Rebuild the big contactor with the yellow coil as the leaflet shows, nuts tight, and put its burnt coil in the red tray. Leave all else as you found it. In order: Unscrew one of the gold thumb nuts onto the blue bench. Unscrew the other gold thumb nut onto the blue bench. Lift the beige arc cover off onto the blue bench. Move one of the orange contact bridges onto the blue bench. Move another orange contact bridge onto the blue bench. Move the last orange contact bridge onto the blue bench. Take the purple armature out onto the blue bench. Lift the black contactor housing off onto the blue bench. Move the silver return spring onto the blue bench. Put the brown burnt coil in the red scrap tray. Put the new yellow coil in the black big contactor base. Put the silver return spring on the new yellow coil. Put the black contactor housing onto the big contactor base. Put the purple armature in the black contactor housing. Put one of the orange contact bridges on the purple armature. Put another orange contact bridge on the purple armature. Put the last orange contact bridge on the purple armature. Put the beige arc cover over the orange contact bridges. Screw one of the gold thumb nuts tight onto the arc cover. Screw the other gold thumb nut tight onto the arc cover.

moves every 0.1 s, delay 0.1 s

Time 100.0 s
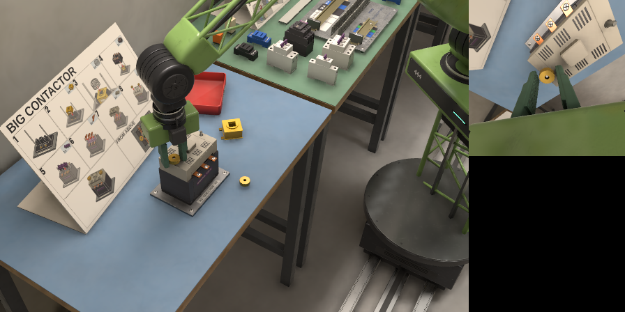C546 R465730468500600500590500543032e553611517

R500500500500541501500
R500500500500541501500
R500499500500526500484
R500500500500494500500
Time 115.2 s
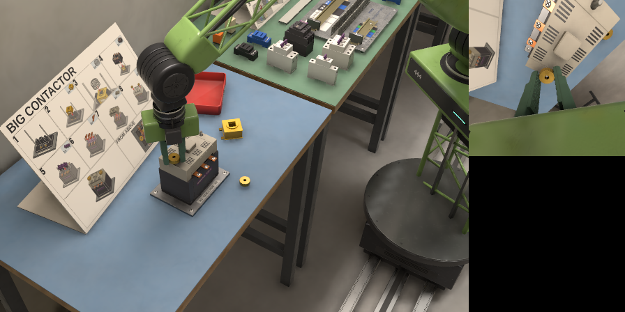C546 R465729468500600500595500531025e553610517

R500500500500459500500
R500500500500459500500
R500500500500459500500
R500500500500458500500
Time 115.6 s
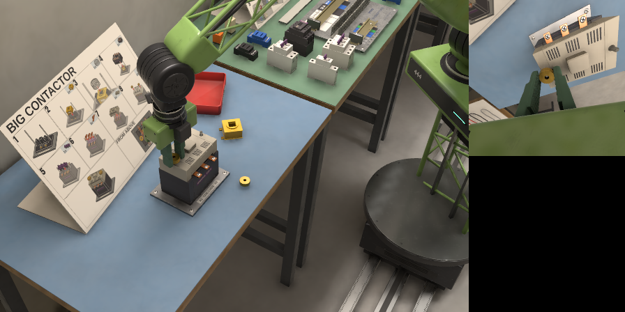C546 R465729468500600500560500580025e553610517

R500500500500458500500
R500500500500459500500
R500500500500459500500
R500500500500459500500
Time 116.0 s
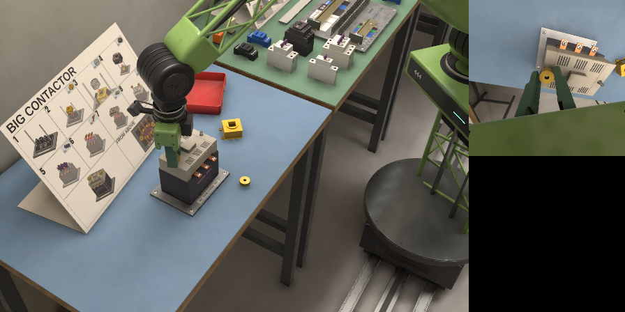C546 R465729468500600500502500600025e553610517

R500500500500459500500
R500500500500459500500
R500500500500458500500
R500500500500458500500
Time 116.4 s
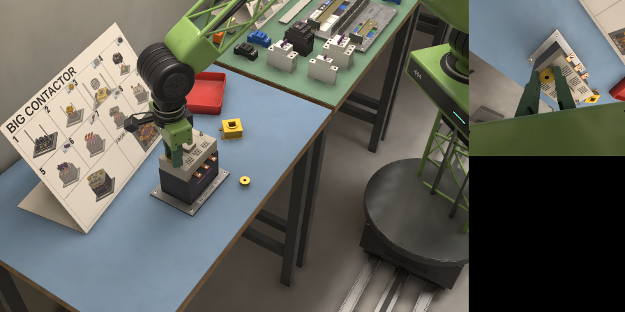C546 R465729468500600500444500583025e553610518

R500500500500459500500
R500500500500459500500
R500500500500459500500
R500500500500459500500
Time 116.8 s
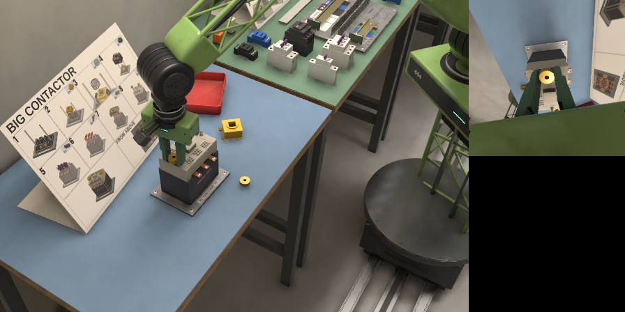C546 R465729468500600500406500534025e553610518

R500500500500459500500
R500500500500459500500
R500500500500458500500
R500500500500458500500
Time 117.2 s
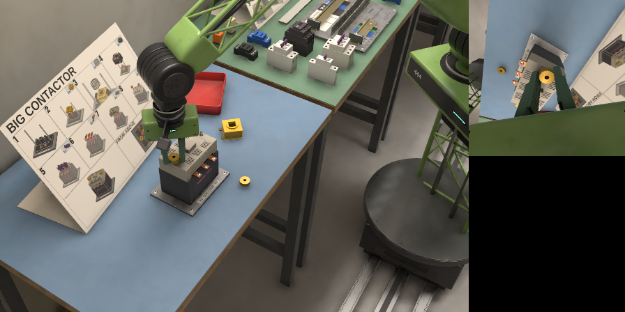C546 R465729468500600500403500474025e553610518

R500500500500459500500
R500500500500459500500
R500500500500459500500
R500500500500459500500
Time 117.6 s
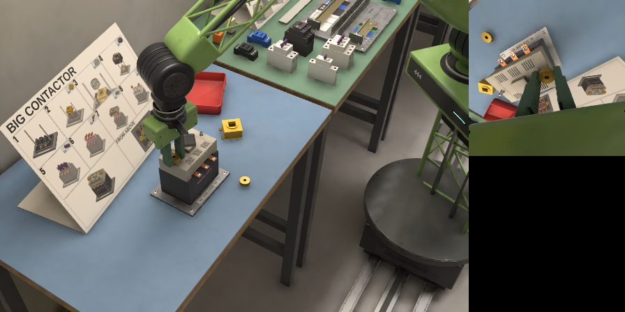C546 R465729468500600500437500423025e553610518

R500500500500459500500
R500500500500459500500
R500500500500458500500
R500500500500461500510
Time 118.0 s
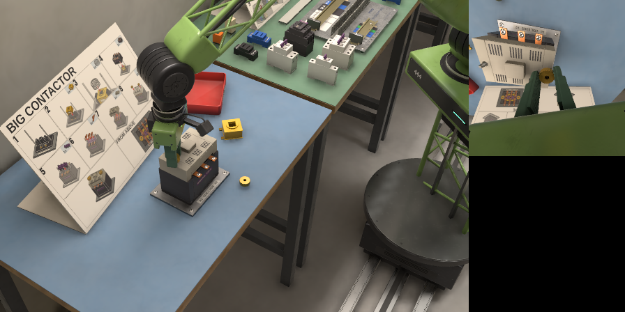C546 R465729468500600500485500401025e553610518

R500500500500487500507
R500500500500519500500
R500500500500537500500
R500500500500541500500
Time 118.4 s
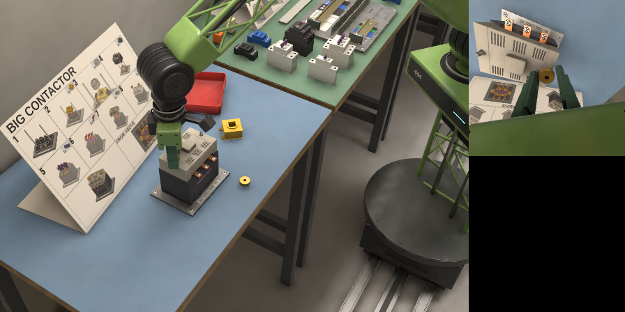C546 R465729468500600500496500400032e553610518

R500500500500541500500
R500500500500541500500
R500500500500541500500
R500500500500541500500
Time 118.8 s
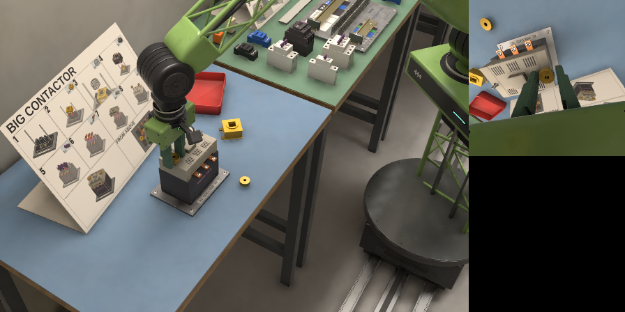C546 R465729468500600500439500421032e553610518

R500500500500541500500
R500500500500542500500
R500500500500542500500
R500500500500541500500
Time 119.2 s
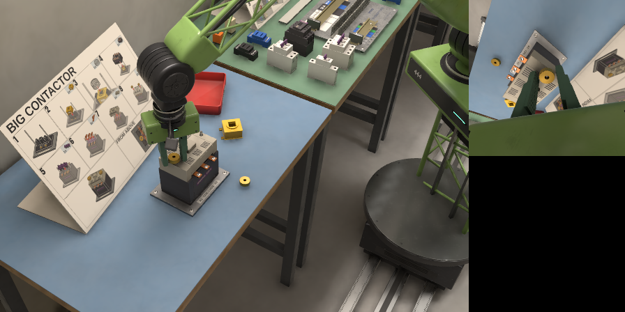C546 R465729468500600500404500471032e553610518

R500500500500541500500
R500500500500541500500
R500500500500541500500
R500500500500541500500
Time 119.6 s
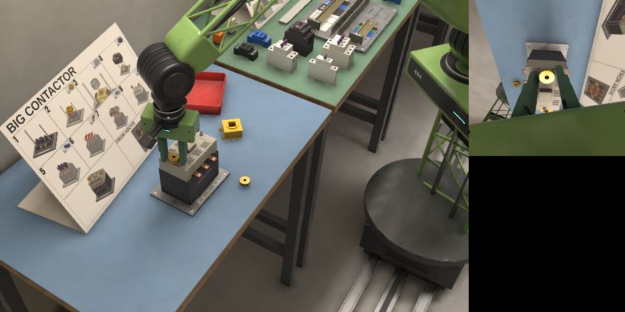C546 R465729468500600500405500532032e553610518

R500500500500541500500
R500500500500541500500
R500500500500541500500
R500500500500541500500
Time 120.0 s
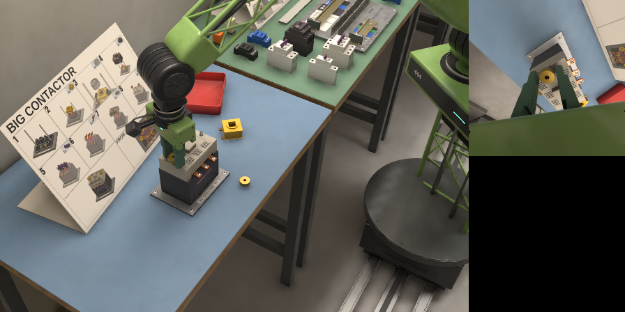C546 R465729468500600500441500581032e553610517

R500500500500541500500
R500500500500542500500
R500500500500542500500
R500500500500541500500
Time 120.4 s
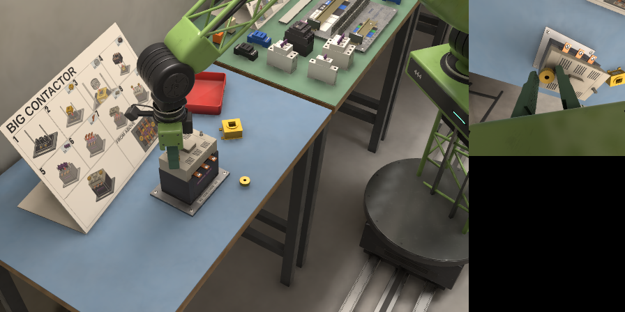C546 R465729468500600500499500600032e553610517

R500500500500541500500
R500500500500541500500
R500500500500541500500
R500500500500541500500
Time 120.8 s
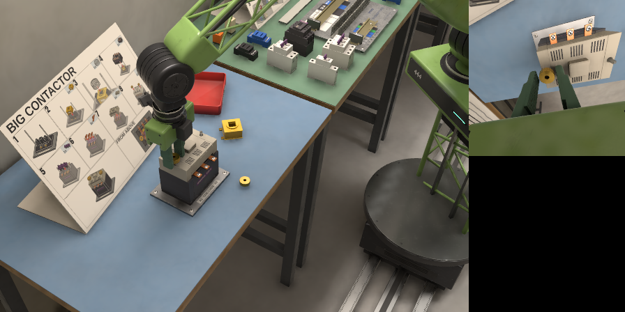C546 R465729468500600500557500582032e553610517

R500500500500541500500
R500500500500541500500
R500500500500541500500
R500500500500541500500
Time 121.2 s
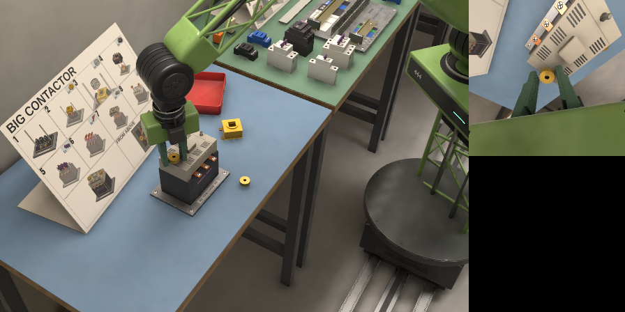C546 R465729468500600500594500534032e553610517

R500500500500541501500
R500500500500536501484
R500499500500507500500
R500500500500476500500
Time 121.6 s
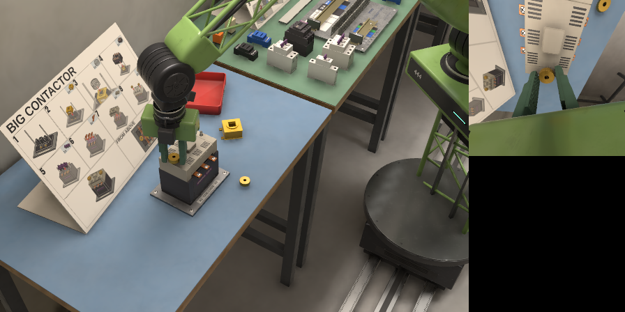C546 R465729468500600500598500482026e554610517

R500500500500461500500
R500500500500458500500
R500500500500458500500
R500500500500459500500
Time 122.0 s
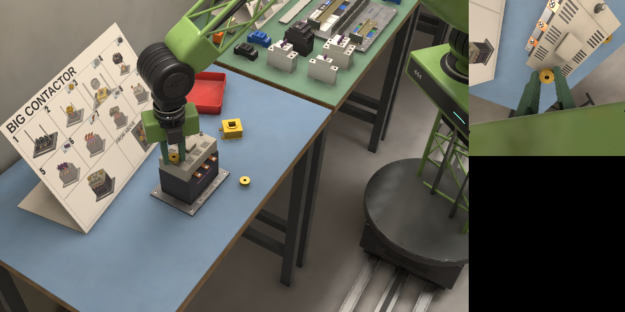C546 R465729468500600500593500537024e553610518

R500500500500459500500
R500500500500459500500
R500500500500459500500
R500500500500459500500
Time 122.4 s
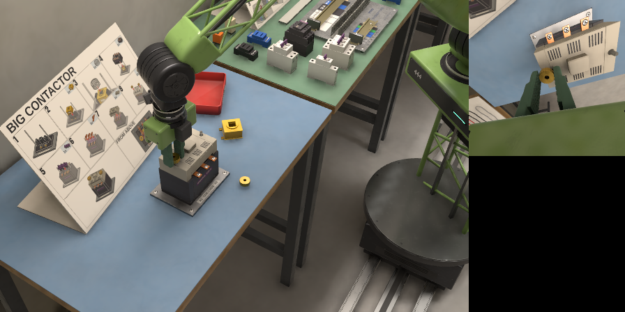C546 R465729468500600500554500584024e553610518

R500500500500458500500
R500500500500458500500
R500500500500459500500
R500500500500459500500
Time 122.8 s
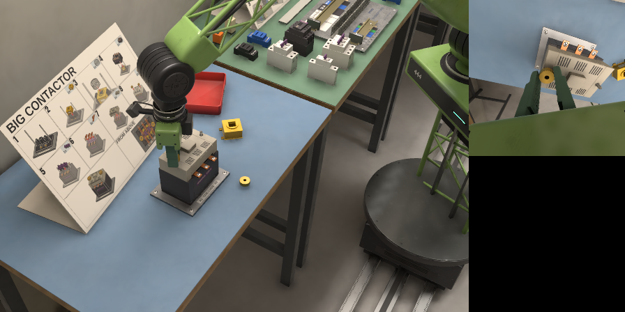C546 R465729468500600500495500600024e553610518

R500500500500459500500
R500500500500459500500
R500500500500459500500
R500500500500458500500
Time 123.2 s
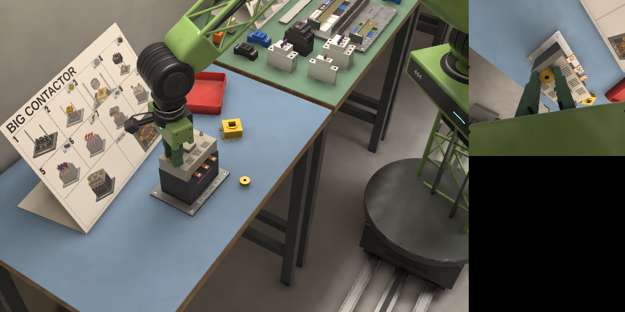C546 R465729468500600500439500579024e553610518

R500500500500458500500
R500500500500459500500
R500500500500459500500
R500500500500459500500
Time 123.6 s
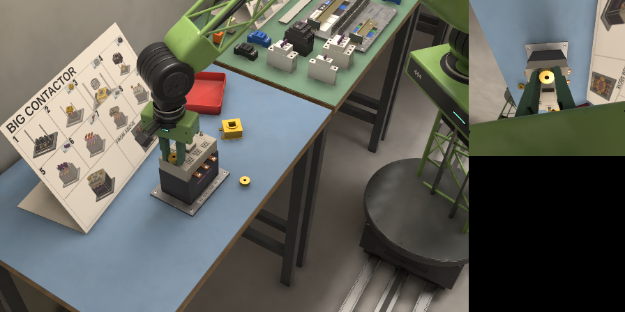C546 R465729468500600500404500529024e553610518

R500500500500459500500
R500500500500459500500
R500500500500459500500
R500500500500458500500
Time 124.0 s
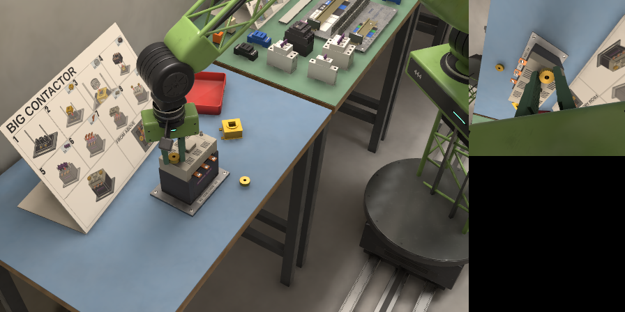C546 R465729468500600500405500468024e553610518

R500500500500458500500
R500500500500459500500
R500500500500459500500
R500500500500459500500
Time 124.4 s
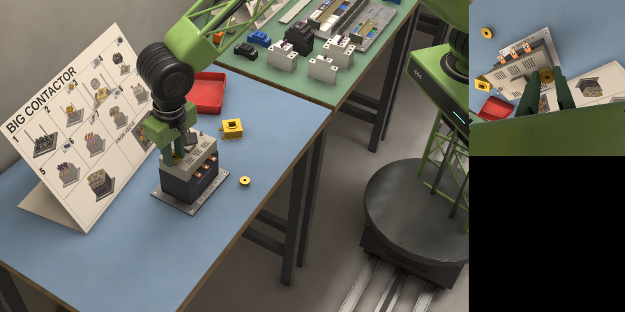C546 R465729468500600500441500419024e553610518

R500500500500459500500
R500500500500459500500
R500500500500459500500
R500499500500464500500
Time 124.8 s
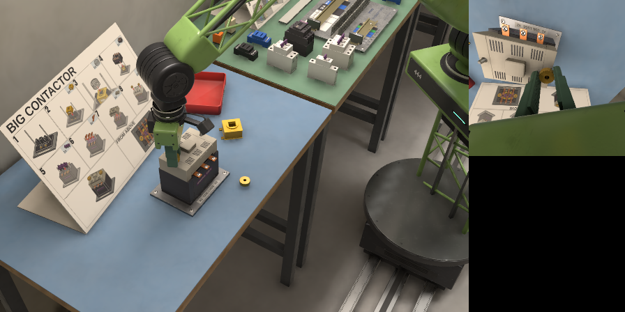C546 R465729468500600500499500400024e553610518

R500498500500479500500
R500497500
hold
R500500500500500500500
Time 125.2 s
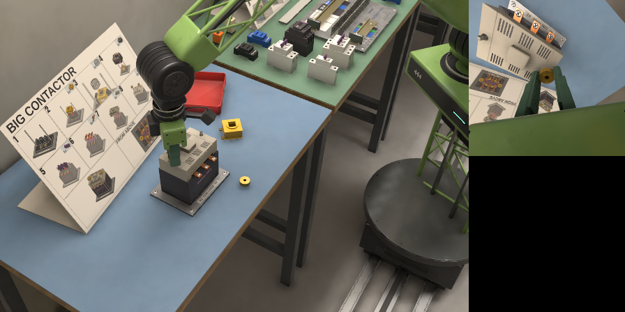C546 R465728468500600500525500403024e554610518

R500500500
hold
R500497500
R500488500500501500500
R503481498500505500500
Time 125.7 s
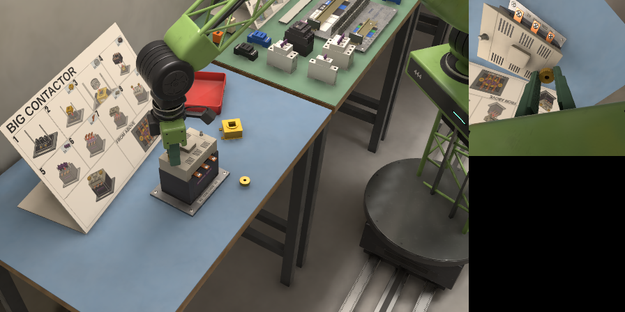C546 R465727468500600500525500403024e554610518

R509481491500515500500
R515489484500524500500
R520499479500531500500
R521508478500535500500
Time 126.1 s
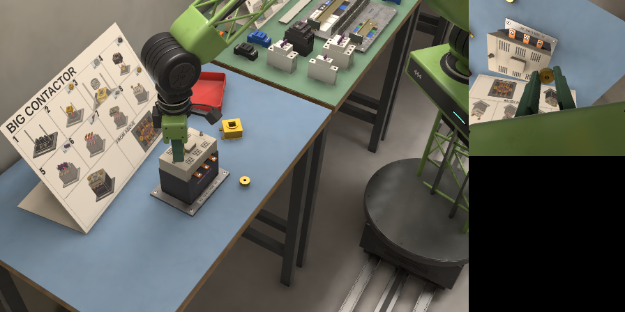C546 R469721464500600500505500400024e558606517

R520515479500538500500
R518518480500539500500
R516520483500539500500
R514522485500538500500
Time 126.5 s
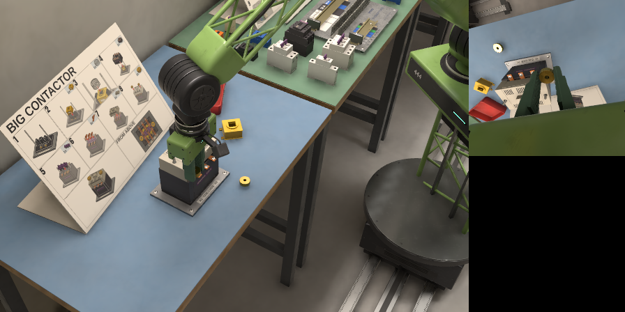C546 R478728454500600500445500416024e561607511

R513524487500538500500
R511525488500539500500
R509527490500539500500
R508529491499539500500
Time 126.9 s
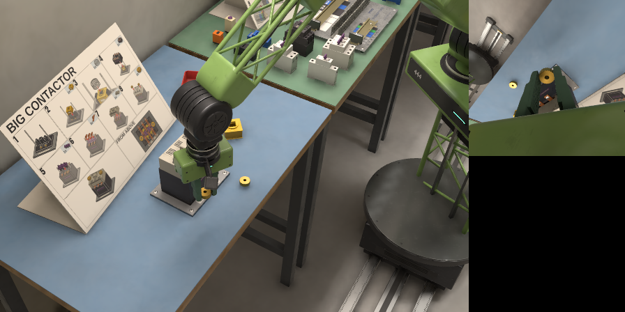C546 R483738448500600501408500460024e561610505

R507531493499539500500
R505532495500538500500
R504533496500535500500
R503531498500530500500
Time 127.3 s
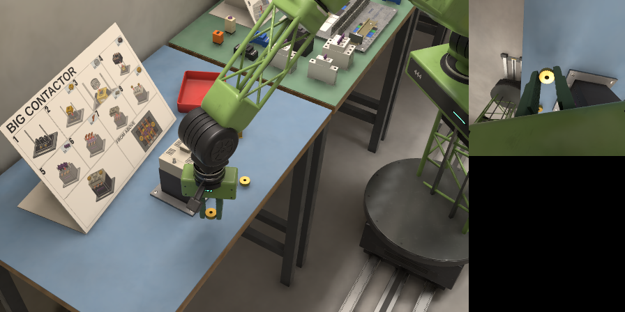C546 R486752446500600500401500516024e559616501

R501524499500520500500
R500516499500511500500
R500506500500505500500
R500502500500502500510
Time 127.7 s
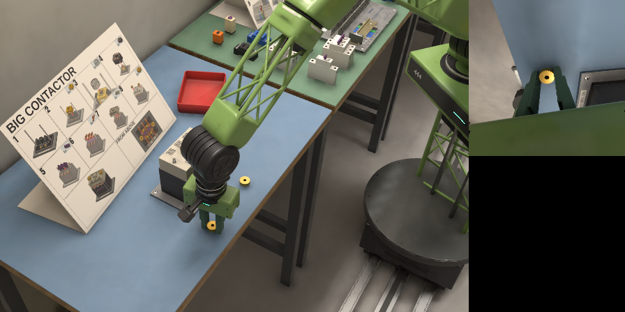C546 R486761445500600500409500541024e556622498

hold
R500500500
hold
hold
hold
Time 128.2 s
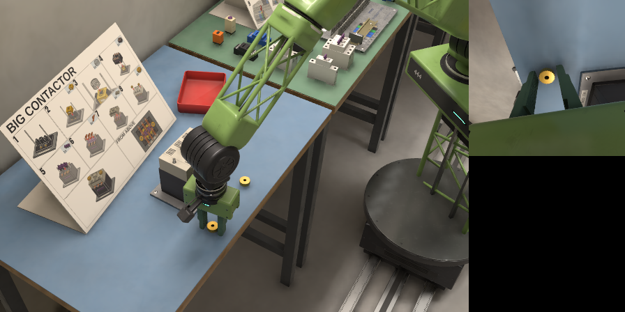C546 R486761445500600500409500542035e556622498

R500488500
R500474501
R499461503500501500500
R497456507500502500500
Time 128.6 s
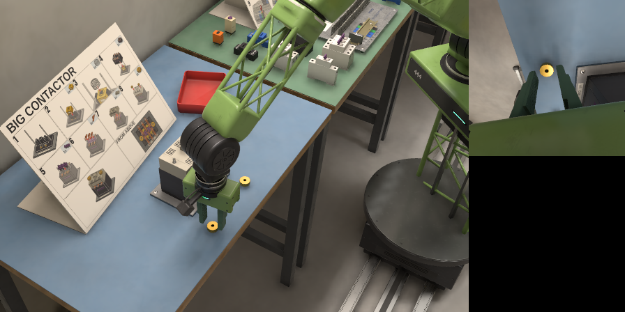C546 R486754445500600500409500542035e557619499

R494454513500503500500
R492455519500504500500
R489461526500505500500
R486467532500505500500
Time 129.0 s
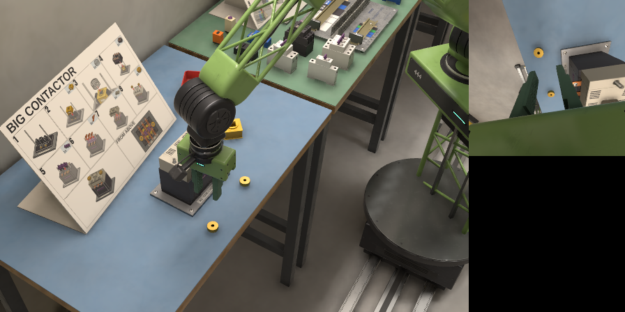C546 R484735452500600500411500547035e562609506

R483474538500504500500
R482482542500504500500
R483491541500503500500
R485498537501502500500
